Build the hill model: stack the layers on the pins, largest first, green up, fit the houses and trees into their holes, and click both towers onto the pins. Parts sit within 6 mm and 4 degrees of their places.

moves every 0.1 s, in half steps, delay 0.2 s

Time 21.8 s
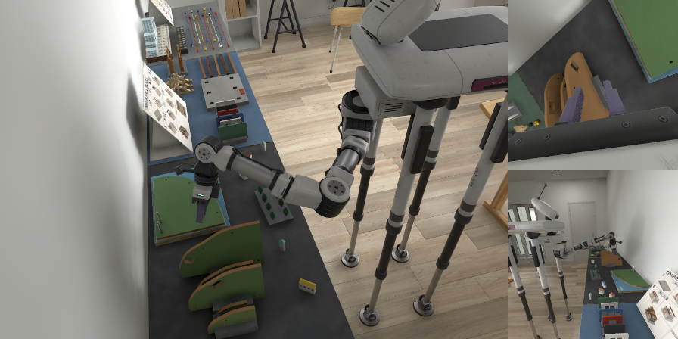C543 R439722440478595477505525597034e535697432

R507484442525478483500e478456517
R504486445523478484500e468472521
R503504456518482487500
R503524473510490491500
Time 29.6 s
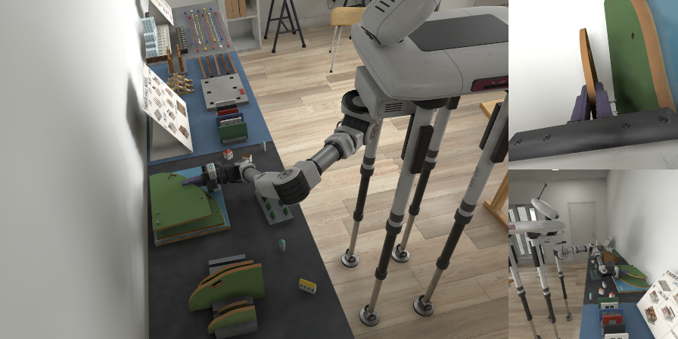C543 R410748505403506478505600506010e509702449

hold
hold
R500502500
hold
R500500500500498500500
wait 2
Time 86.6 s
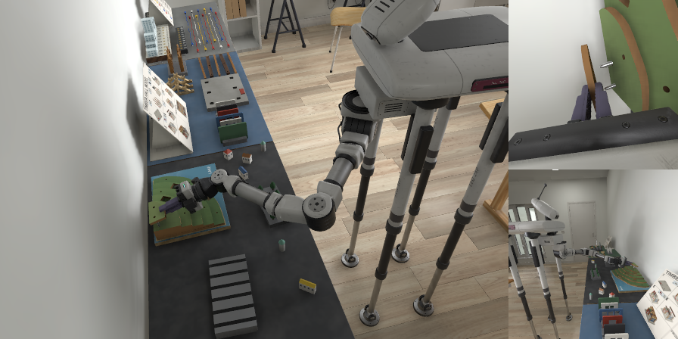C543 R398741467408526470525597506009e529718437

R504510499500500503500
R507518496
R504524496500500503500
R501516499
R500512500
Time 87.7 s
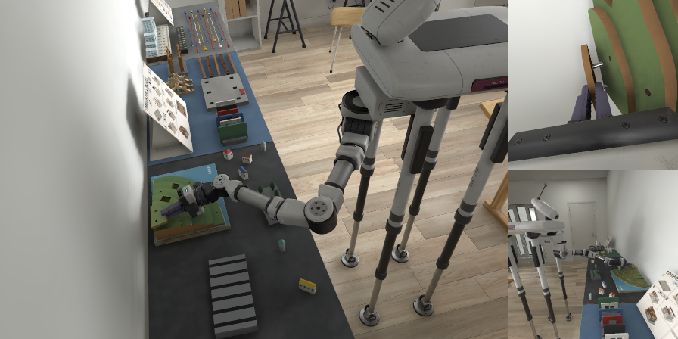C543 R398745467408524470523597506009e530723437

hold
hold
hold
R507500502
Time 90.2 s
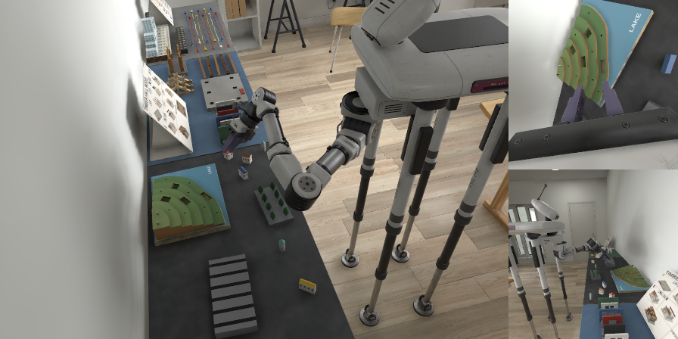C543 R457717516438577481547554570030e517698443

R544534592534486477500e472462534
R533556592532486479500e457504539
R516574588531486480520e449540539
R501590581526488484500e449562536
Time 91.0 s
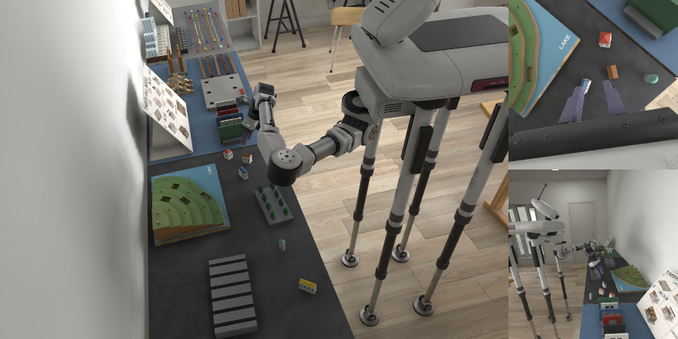C543 R470736550463593506540510591041e503690457

R498546521506498497500
R500522508
hold
hold
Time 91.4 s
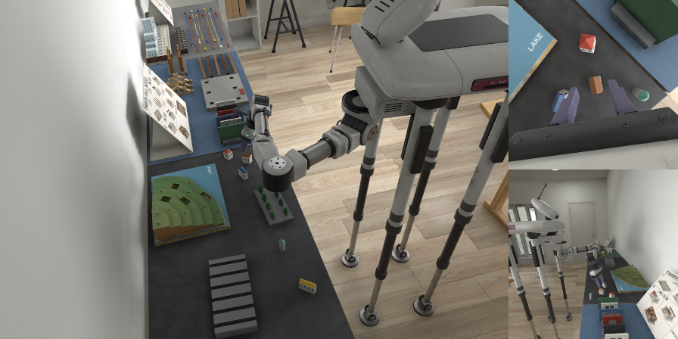C543 R469750558468594512537500593050e499699461

R500526497501502501500
R500552497
R500562497501502501500
R500550500
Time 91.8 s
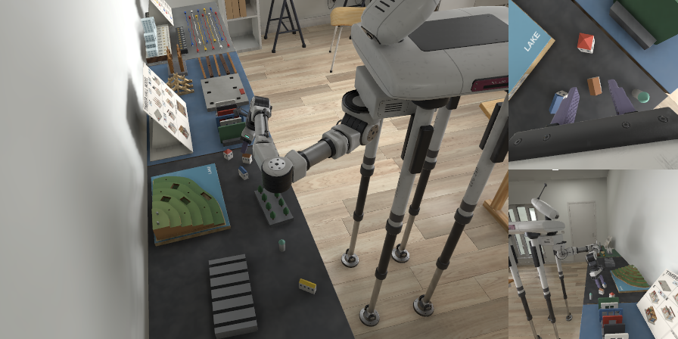C543 R469752558468594513537500593050e499701460

R501530499500502500500e503510494
hold
hold
R500498500500500500460
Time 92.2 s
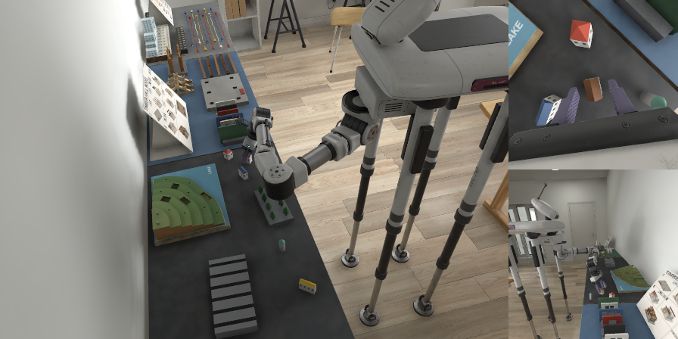C543 R469763558468594514538499592050e500707460

R500500500500500500460
R499500501500500500460
R499500501500500500460
R500500500500500500472
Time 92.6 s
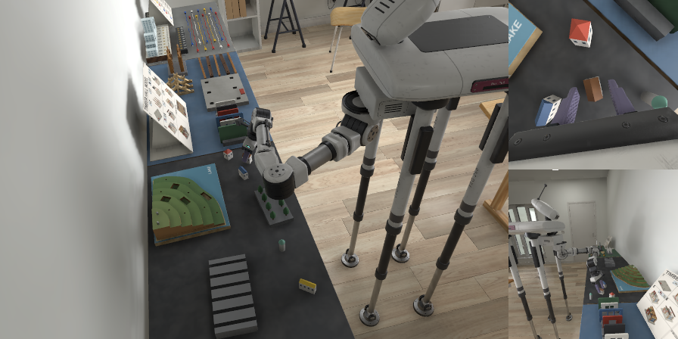C543 R469763558468594514539499592043e500706459

hold
R499496499
R493472495
R485446487500498500500
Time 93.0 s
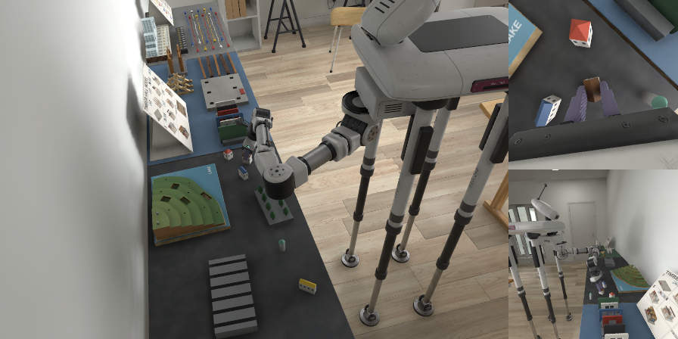C543 R469763558468594514539499592023e500706459

R460444463
R436456442500498500500e528478466
R419468430500496500500e530482464
R417470427e527484470
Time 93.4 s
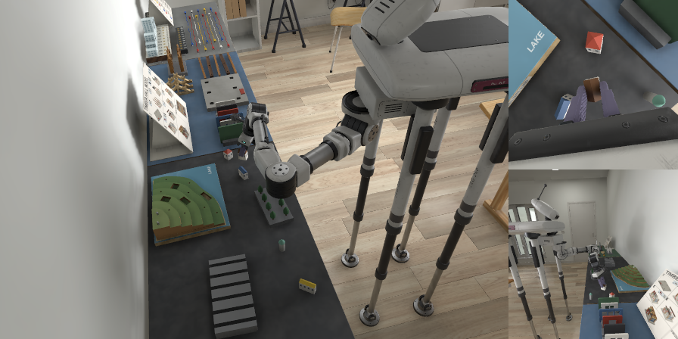C543 R464754553468594514538499592023e502703457

R415472426500496500500
R417472424
R418476426500496500500
R415478426
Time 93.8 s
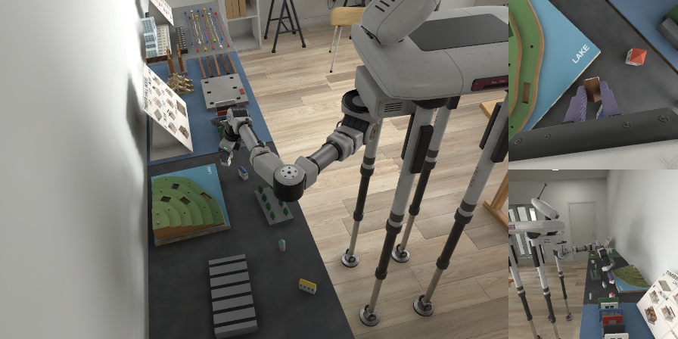C543 R446748538468594513536499593023e508700451

R415480426499496501500
R414484424
R415486426499496501500
R414488424
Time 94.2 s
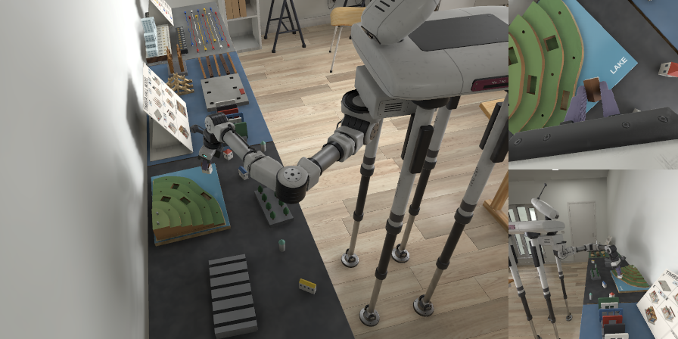C543 R429743523468594513534499594023e509700449

R414490424500496500500
R415494423
R417494427499496501500
R419496430
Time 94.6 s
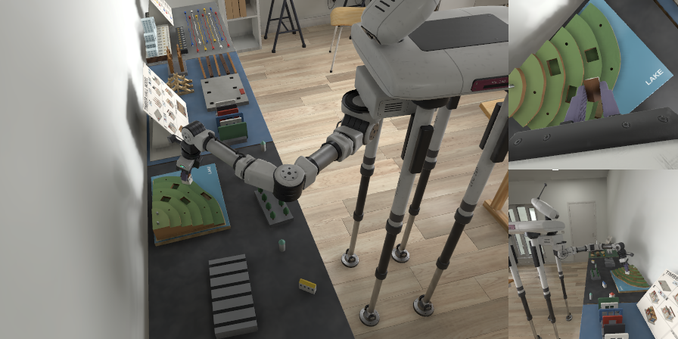C543 R412741508468594512532499595023e507701452

R436510445497496500500
R455524460
R477526481
R490520493e497490500
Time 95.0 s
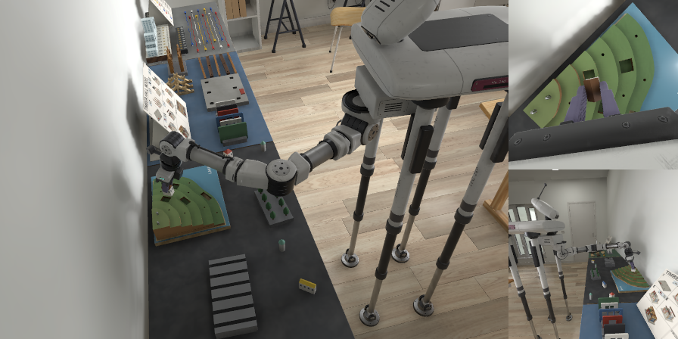C543 R397742495468594511530499595023e501701458

hold
R500502500
hold
hold
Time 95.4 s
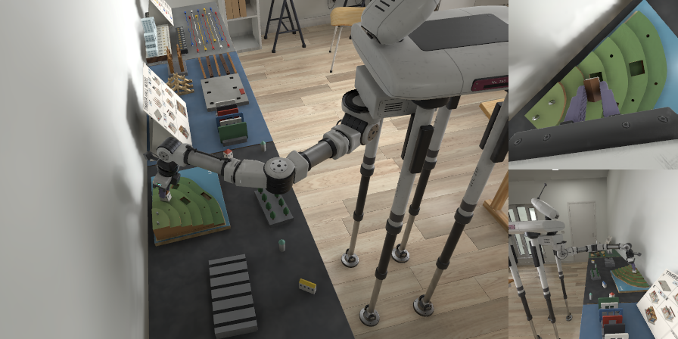C543 R395745494468594510530500596023e500700459

hold
R498500504501502501500
R495502507
R494504508500504500500
R495504510
R495506507500502500500
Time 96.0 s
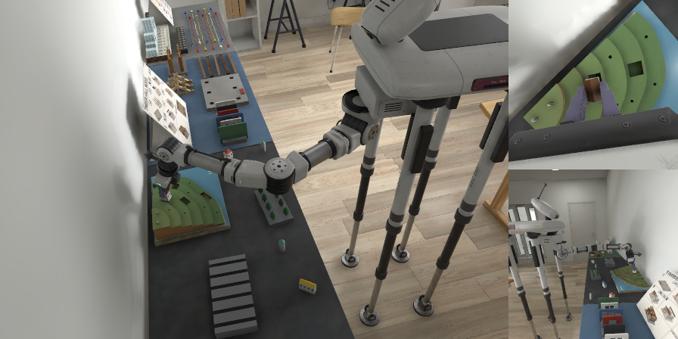C543 R395746494467594511530499595023e500701459

R497510503
R500512500
R501514501
R500516500
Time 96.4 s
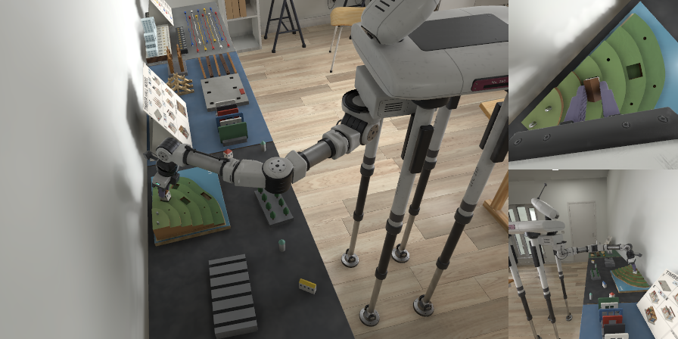C543 R394747496468594511532499595023e499701461

R500518500
R500512500
hold
R500502500
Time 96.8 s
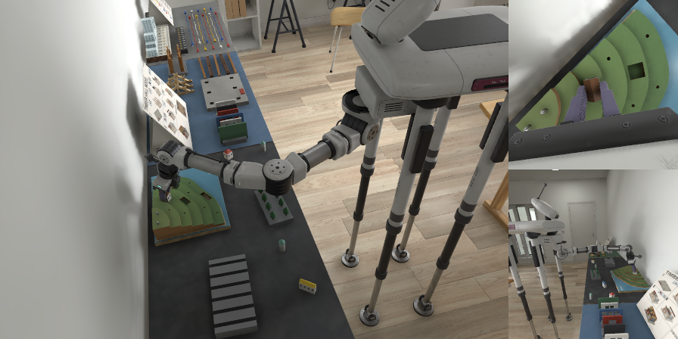C543 R394750496468594512532499595023e499703461

hold
hold
R500502500500500500510
hold
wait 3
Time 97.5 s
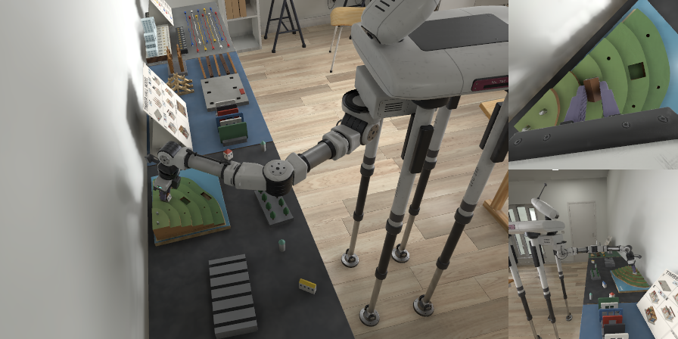C543 R394750496467594512532499595023e499703460

hold
R500482500
R501452499
R519440509500494500535
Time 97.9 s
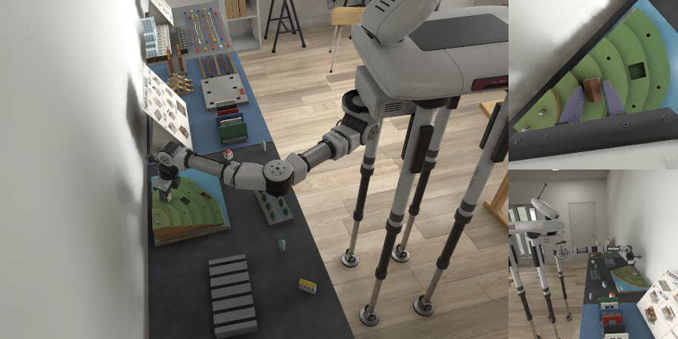C543 R394750496467594512532499595033e499703460

R553456528500482500500e527470467
R580484546500472500500e536478456
R593502553500466500500e536488459
R597510558501464499500e531492469
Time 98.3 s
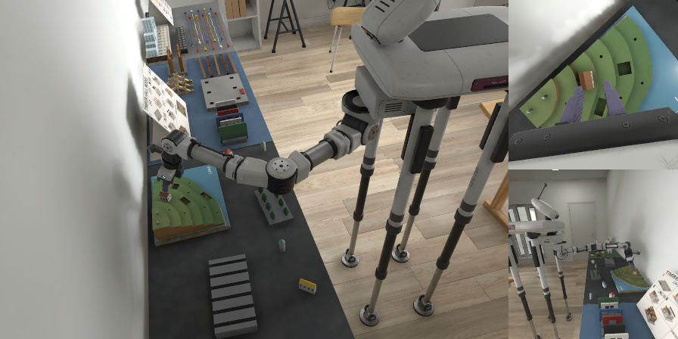C543 R401741499466594509524500597033e502699458

R598516559501464499500e524492476
R598516559501464499500e515490486
R598510559500464500500
R601518559500464497500
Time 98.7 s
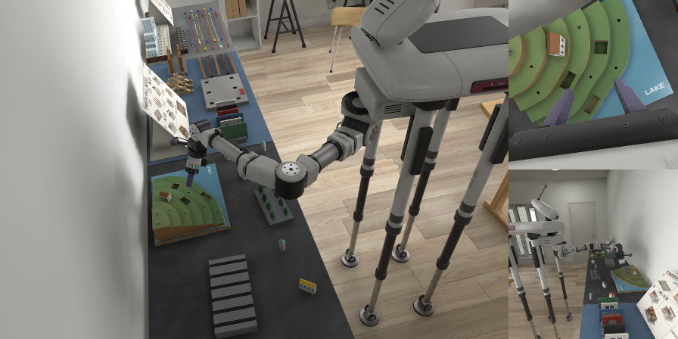C543 R420743510465594501500499600068e508697450

R598512559500464497500
R599514558500464497500e488494511
R601514559500464500500e481490520
R597514558500464500500e475496526
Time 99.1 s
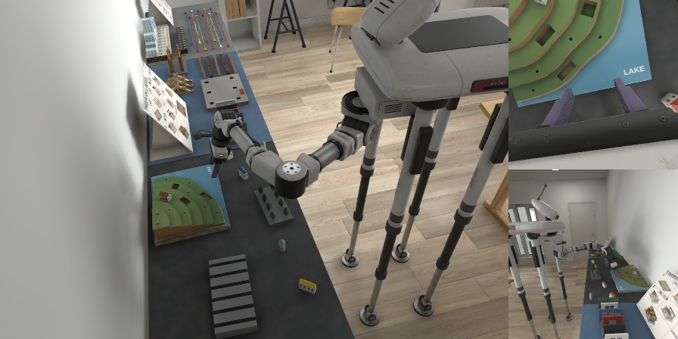C543 R440746522466594492475499597068e509695450

R592514556500466497500e469500534
R576518547500472497500
R555526533500482497500
R530524518500490500500
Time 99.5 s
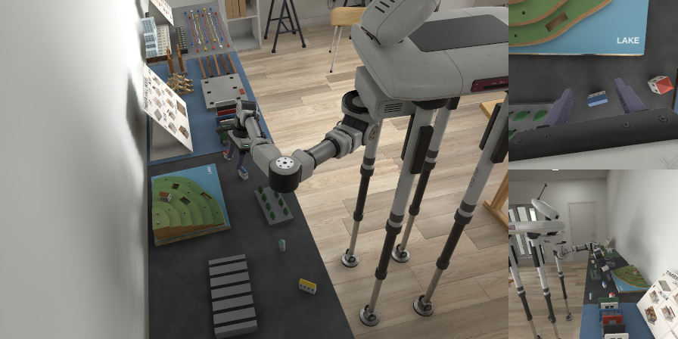C543 R459748533470594484452500588068e504694455

R512514508
R504504502500498500500
hold
hold
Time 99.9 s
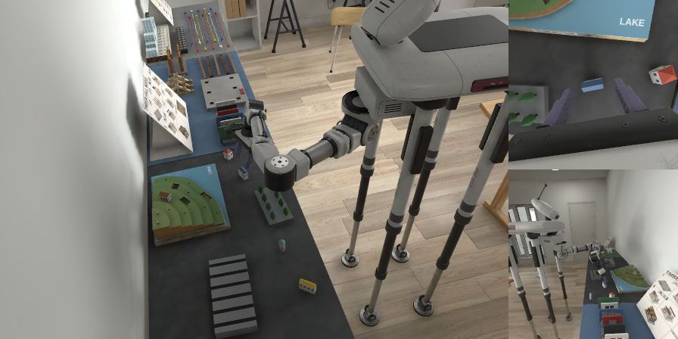C543 R465752536471594482446500584068e501696458

R499518499501502499500
R497536494
R499546493500504500500
R499544493e505512493
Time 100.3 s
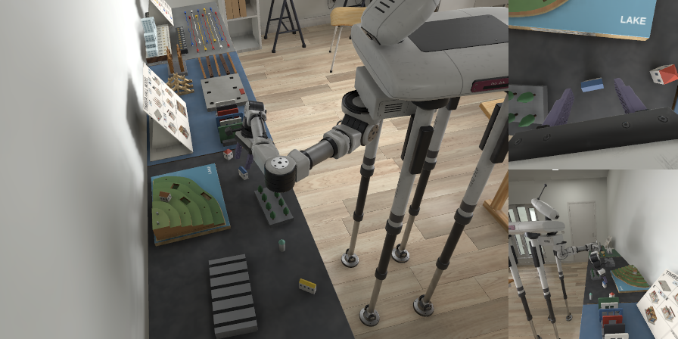C543 R465754536471594482447500585068e501697458

R499538496e500510497
R500530497
R501518499
R500506500
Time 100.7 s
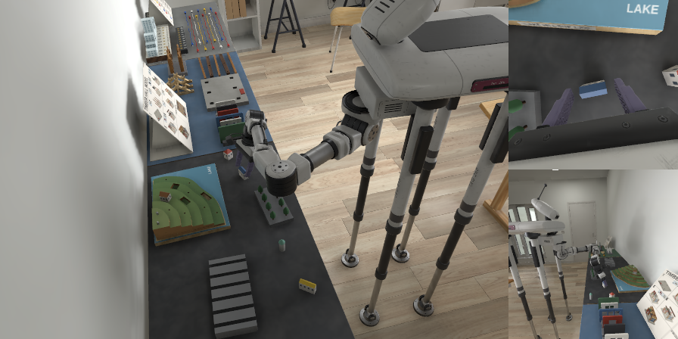C543 R465763535471594482448500585068e502701457

hold
R501500501500500500460
R500500500500500500460
R500500500500500500460
R500500500500500500460
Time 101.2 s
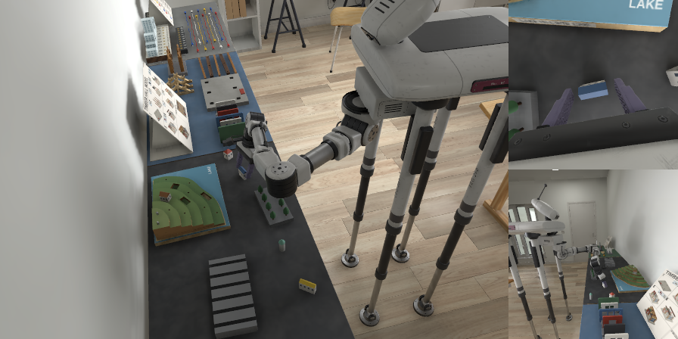C543 R465764535471594482448500585068e502702457

R500500500500500500460
R500500500500500500490
R499496499500500500490
R492470494500500500490
R481446485500498500500
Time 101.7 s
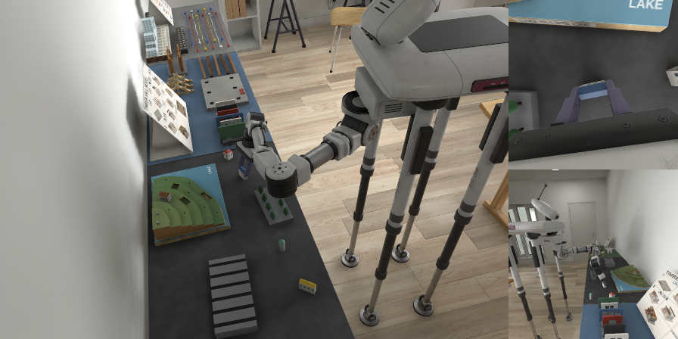C543 R465764535471594482448500585041e502702457

R452444463500494500500
R426460440500490500500e519476480
R410474428500488500500e519480480
R408476427500488500500e513482488
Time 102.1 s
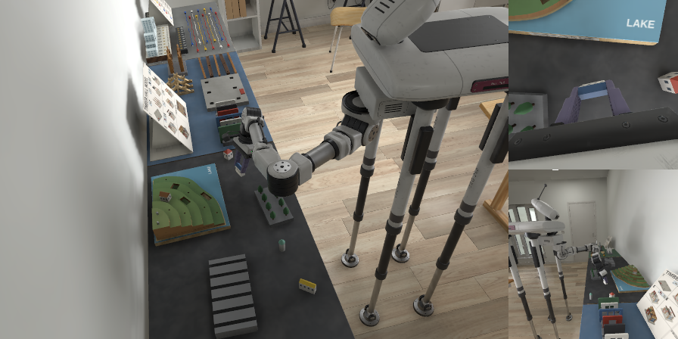C543 R461756532471594482446500584041e504699455

R407478425500488503500e509492492
R407474425500488503500e504492496
R408476427500488503500e499494501
R407478428501488501500e490490512
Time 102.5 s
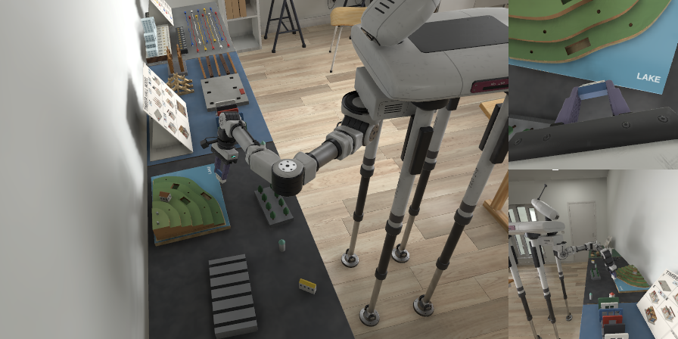C543 R442751517473594480440500580041e507695452

R407478428501488501500
R412480431499488501500
R429496443499490501500
R449514460499494501500
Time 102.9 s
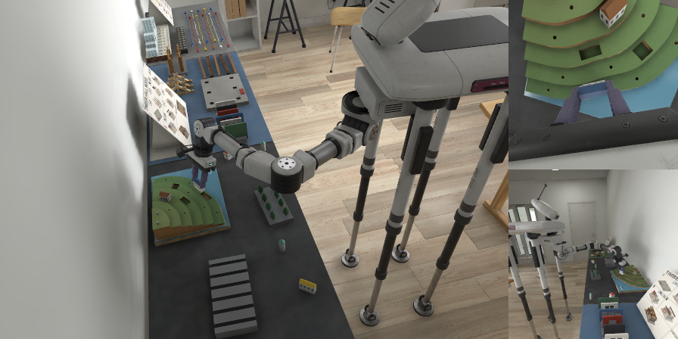C543 R423746502475594479433499574041e505694454

R473522479500496503500
R489518494
R499510501
R501504501
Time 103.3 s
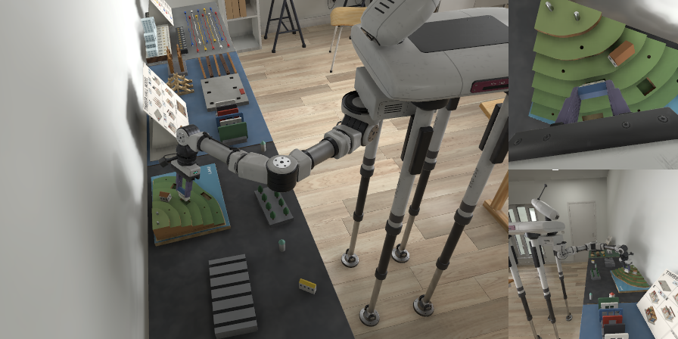C543 R412747493475594477429498570041e502696457

hold
hold
hold
R500506503500500497500e496496504
R498510504e494496508
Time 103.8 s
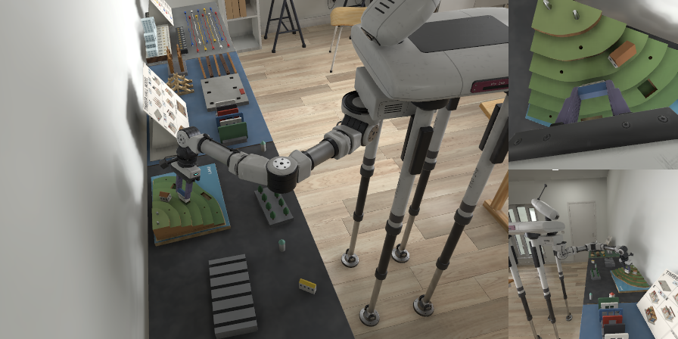C543 R412749493475594477429498570041e503697457

R498514504500500497500
R501516501
R500510500
R500514500
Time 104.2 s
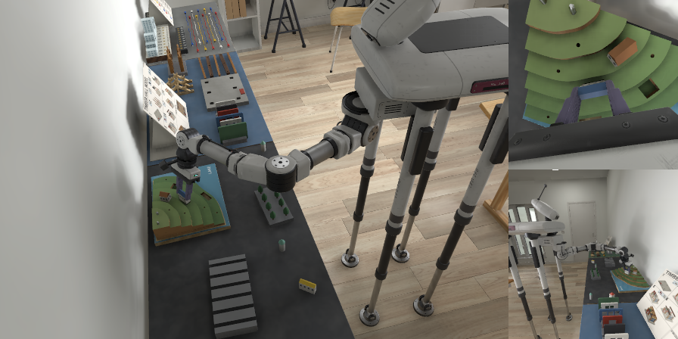C543 R412751494476594477429499570041e502697458

R500516500
R500516500
hold
R500504500
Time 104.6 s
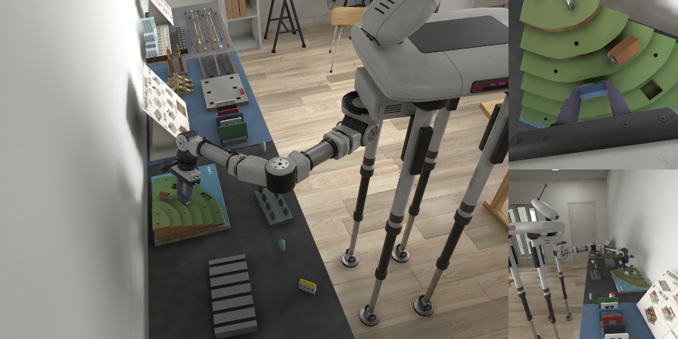C543 R412754494476594477429499570041e502698458

hold
hold
R500504500500500500510
hold
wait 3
